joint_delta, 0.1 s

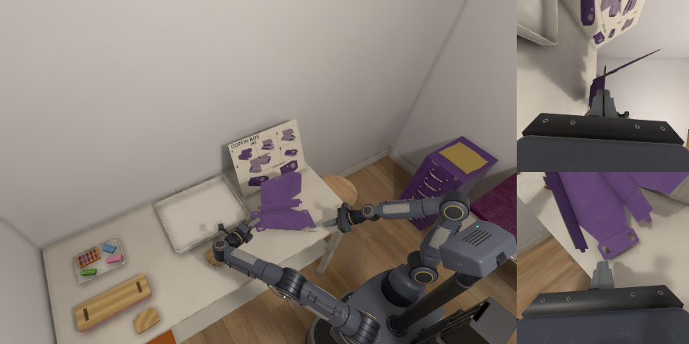R joints -32 14 -14 121 45 10 108, 466 -25 68, 54 53 -66, 69 -72 -1, 0. L joints 19 54 -9 39 67 100 161, 644 256 137, 18 -97 -17, -7 -18 98, 1. Torso joints 290. Base. Camera 93 715 1319, 50 -41 -76, -61 -79 3

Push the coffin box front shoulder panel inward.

R452534460468436539639500 L475484457502436473438499 B500500500
